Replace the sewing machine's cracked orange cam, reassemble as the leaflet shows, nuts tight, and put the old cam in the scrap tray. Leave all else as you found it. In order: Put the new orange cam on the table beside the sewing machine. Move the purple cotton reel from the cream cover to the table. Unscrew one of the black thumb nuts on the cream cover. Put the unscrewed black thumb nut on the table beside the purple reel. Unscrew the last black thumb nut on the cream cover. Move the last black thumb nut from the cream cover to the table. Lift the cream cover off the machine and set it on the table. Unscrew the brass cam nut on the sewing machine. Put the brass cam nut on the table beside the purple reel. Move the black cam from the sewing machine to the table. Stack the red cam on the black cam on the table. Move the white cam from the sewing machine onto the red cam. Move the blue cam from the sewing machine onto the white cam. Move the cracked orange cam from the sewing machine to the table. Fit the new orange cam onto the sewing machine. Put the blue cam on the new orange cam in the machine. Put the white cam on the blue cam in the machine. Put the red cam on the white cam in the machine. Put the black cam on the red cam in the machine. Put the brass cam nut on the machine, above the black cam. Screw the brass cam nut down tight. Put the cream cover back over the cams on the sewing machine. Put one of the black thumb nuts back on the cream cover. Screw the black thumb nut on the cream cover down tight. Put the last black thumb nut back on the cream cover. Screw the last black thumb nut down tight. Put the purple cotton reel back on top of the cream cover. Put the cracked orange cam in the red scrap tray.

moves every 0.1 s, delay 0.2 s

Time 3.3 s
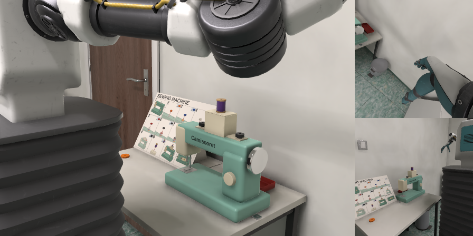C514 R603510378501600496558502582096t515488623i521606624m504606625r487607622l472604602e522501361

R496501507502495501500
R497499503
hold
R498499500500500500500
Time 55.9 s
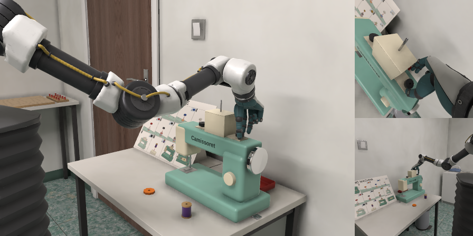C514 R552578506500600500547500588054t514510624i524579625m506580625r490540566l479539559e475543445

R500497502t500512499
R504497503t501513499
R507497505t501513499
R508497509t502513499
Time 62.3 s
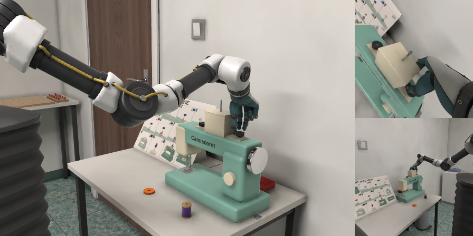C514 R550577510500600500547500588046t521518624i524579625m506580625r490540566l479539559e474544447

Rt495496500
Rt494497500
Rt493499500
R500498497t493501500
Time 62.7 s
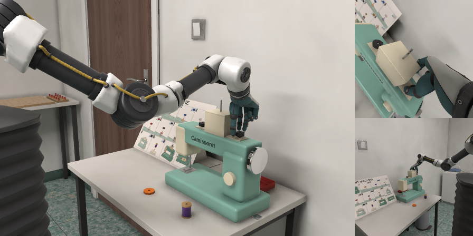C514 R550577510500600500547500588053t520511625i524579625m506580625r490540566l479539559e474544447

R501498493
R501498489t494504499
R499498486t493506499
R496497486t495507499
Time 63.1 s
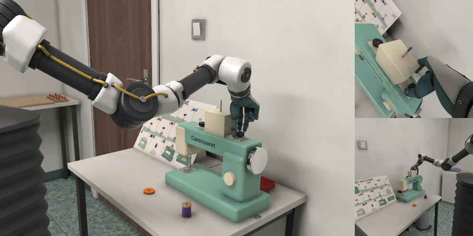C514 R550577507500600500547500588055t514510624i524579625m506580625r490540566l479539559e474544444

R495497487t498506500
R495498489t503501500
R496498494t504499501
hold
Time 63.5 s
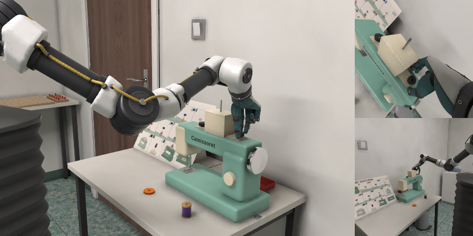C514 R549577503500600500547500588048t511516624i524579625m506580625r490540566l479539559e474545437

hold
hold
Rt500505500i500495500m500495500
hold
Rt500505500i500495500
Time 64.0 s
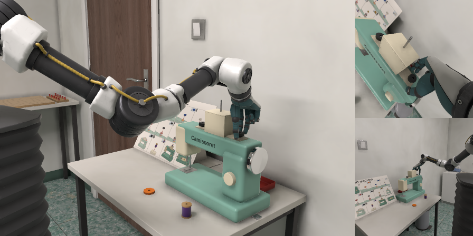C514 R549577502500600500547500588049t515515625i524578626m506579625r490540566l479539559e475545436

Rt500505500i500494500m500496501
Rt500505500i500494500m500496501
Rt500505500i500494500m500495500
Rt500505500i500494500m500494500
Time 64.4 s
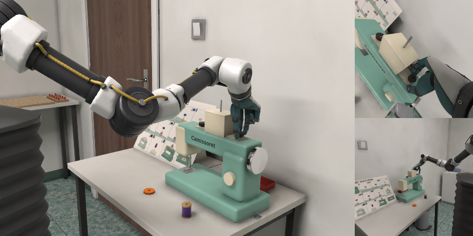C514 R549577502500600500547500588035t515521625i524571626m506573626r490540566l479539559e475545436

Rt500505500i500494500m500494500
Rt500505500i500494500m500494500
Rt500506500i499499500m500494500
Rt500501499i499498499m500498499
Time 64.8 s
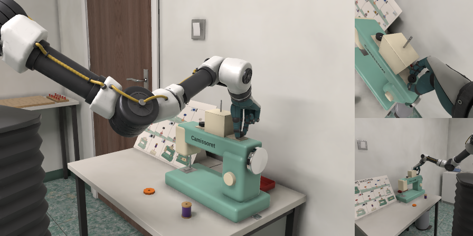C514 R549577502500600500547500588024t515527625i524565626m506566626r490540566l479539559e474545436

Rt501512497i499493498m500494497r500500499l500500499
Rt502523492i498487496m499489495r500500497l500500498
Rt503531487i498483494m499484493l501500497
Rt503530488r500500497l501501497
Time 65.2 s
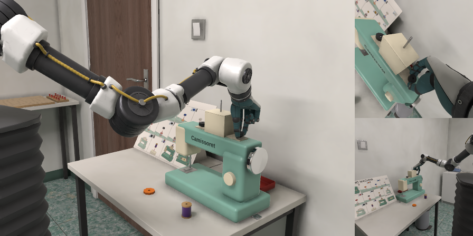C514 R549577502500600500547500588020t515529624i524563625m506565625r490540565l479539559e475545436

Ri497483494r500500497
Rr500500497l501501498
Rr500500497l500500498
hold
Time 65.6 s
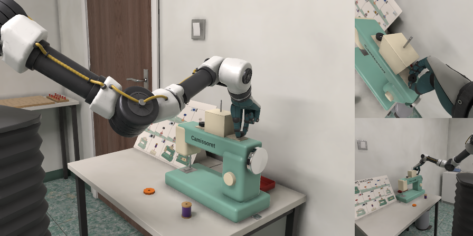C514 R549577502500600500547500588019t514530624i524563625m506565625r490540561l479540555e474545436

Rt504529488r500501497l500500498
R499497499
R498496499
R498495499r500501498l500501498
R499495500
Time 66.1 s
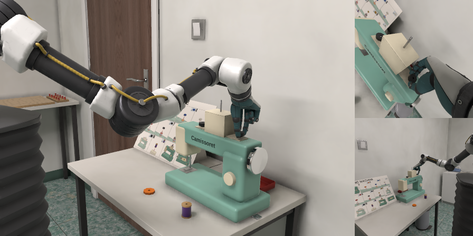C514 R549577502500600500547500588019t514530624i524563625m506565625r490541558l479540553e475545436

R499495500
R498495500r499502499l500501499
hold
R498497499
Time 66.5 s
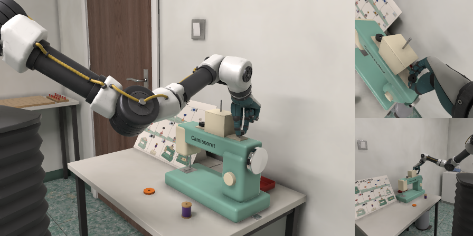C514 R549575502500600500547500588019t514530624i524563625m506565625r490542556l478541551e475545436

hold
hold
hold
R499493500t504526490i497484495m500486494
R498488500t504522492i498486496m500487495
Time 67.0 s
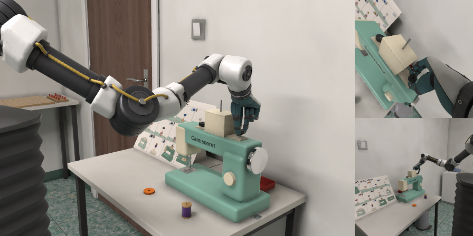C514 R549575502500600500547500588019t514530624i524563625m506565625r490543556l478542551e475545436

R498487499500502500500t503515496i498490497m500491497
R497491497500503500500t503512497i498492497m500492497
R494495492500506500500t502512497m500493497
R489497486500509499500t502512497i499493498m500494498
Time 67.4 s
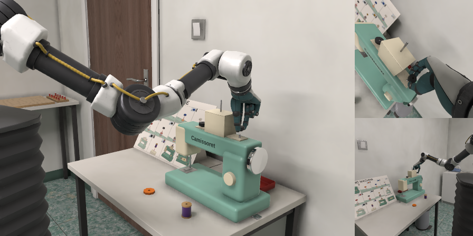C514 R549572502500600500549500587020t515528624i524563626m506564625r490543556l478542551e475544435

R482502477500513499500i499494498
R475508470500516500500t501513496
R470517468501518500500t501514496i499493498
R469525469501519500500t502516496i499492498m499493498
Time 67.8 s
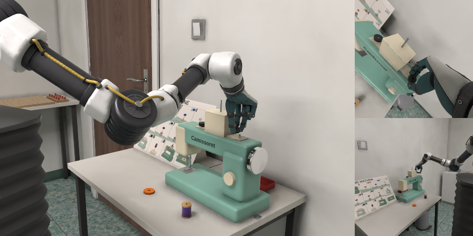C514 R543573493501600500563500577020t515528624i524563625m506564625r490543556l478542551e474545418

R470534474501518500500m499493497
R473539479500516500500t502515496
R476544483500515500500
R480547486500514500500
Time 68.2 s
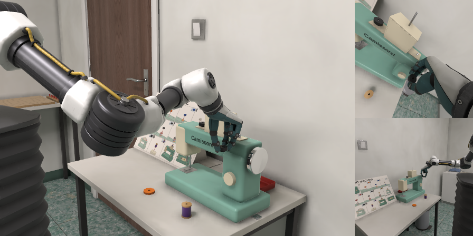C514 R531587482502600500581498559020t515529624i524563626m506564625r490543556l478542551e468543397

R482549488500513500500
R484550489500511500500
R486551491500510500500
R488551492499508500500
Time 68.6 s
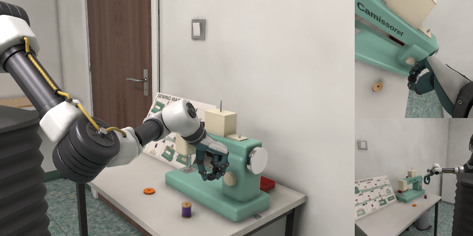C514 R523607476502600501590498543020t515529624i524563626m506564625r490543556l478542551e454558398

R490547493499507500500
R493542495500505500500
R496535497
R498528499500501499500
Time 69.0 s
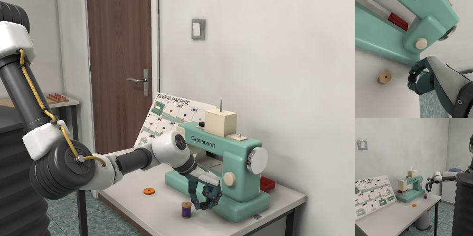C514 R519628473502600500594499533020t515529624i524563626m506564625r490543556l478542551e442568404

R500518500
R500511501
R499504501
hold
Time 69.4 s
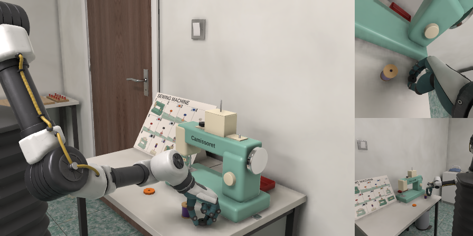C514 R519637472502600500595498532020t515529624i524563626m506564625r490543556l478542551e439571409

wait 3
R500499500
Rt500507498i499496499m500497499
Rt500499500i500499500m500499500
Rt500498500i500502500m500502500
Rt500496500i500504500m500504500
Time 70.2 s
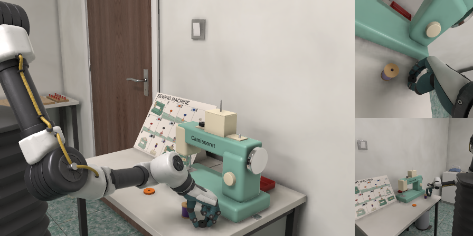C514 R519638472502600500595498532021t515528624i524563626m506565625r490543556l478542551e439572409

Rt500491500i500512500m500511500r500499502l500499501
Rt501490500i499511500r501497503l501498505
Rt501491500i499507500m501505500r500498506l500499504
Rr500499504l501498504
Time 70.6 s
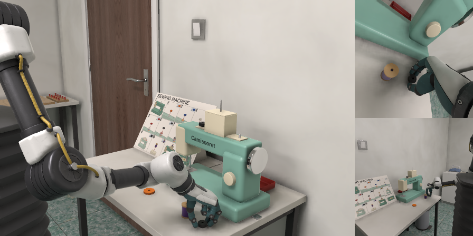C514 R519638472502600500595498532034t515522624i525571626m506572626r490542557l478541551e439572409

Rt500499500i500499500r500500503l501499504
Rt500502500r500500502l501499504
Rt500503500r500500502
Rt500503500r500500502
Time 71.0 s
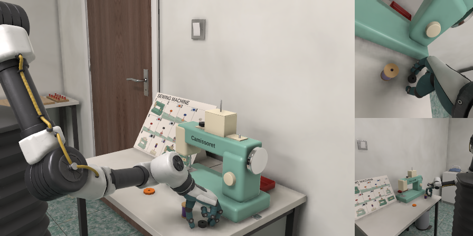C514 R519638472502600500595498532044t515516624i524575626m507575626r490540562l479539557e439572409

Rt499503500r500500502l500500501
Rr500500502
R499495500r500500502
R499489500
R500481502
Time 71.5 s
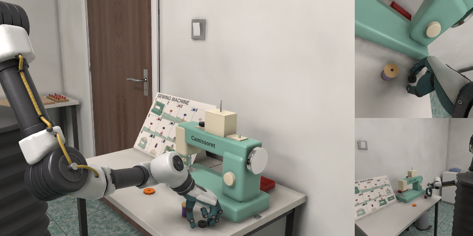C514 R519637472502600500595498532040t515520624i524574626m507575626r490540566l479539559e439572409

R500475505499499500500
R499468513499497500500t500499500
R496463523498495500500
R492460531497494499500
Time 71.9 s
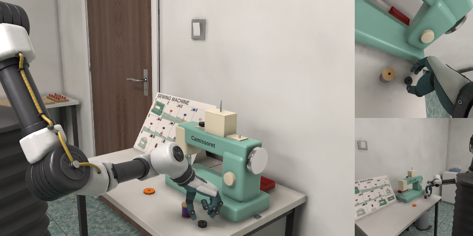C514 R519628474502600499594498534039t515520624i524574626m507575626r490540566l479539559e442570406

R487458535496492499500
R485457535496491499500
R484456534496491498500
R483457533496491498500
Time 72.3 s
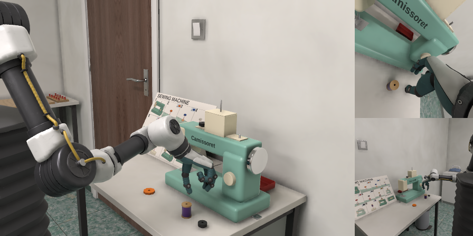C514 R515611488504600495590498544040t514519624i524574626m507575626r490540566l479539559e442572415

R483457534495490498500
R485457535495490498500
R488457536496490498500
R492458537496490498500
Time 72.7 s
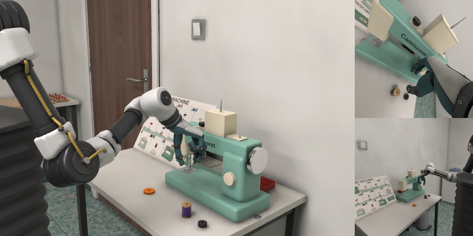C514 R508594501509599489583499556040t514519624i524574626m507575626r490540566l479539559e440574432

R497458538496491498500
R504462539497492498500
R512465541497492498500
R520472540497492498500
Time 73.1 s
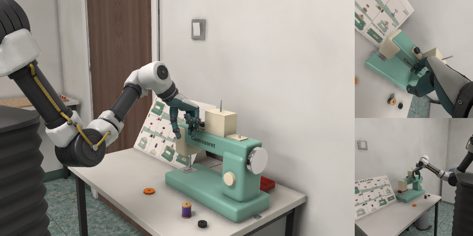C514 R508577517513598486575500566040t514519624i524574626m507575626r490540566l479539559e440570455

R527480538498493498500
R528490530499495498500
R523499521500497498500
R515508511
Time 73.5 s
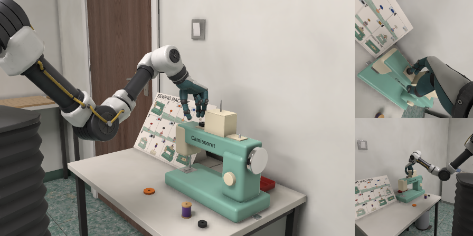C514 R518569533517597483568501574040t514519624i524574626m507575626r490540566l479539559e446558471

R506516503
R500518500
R498514499
R498507499
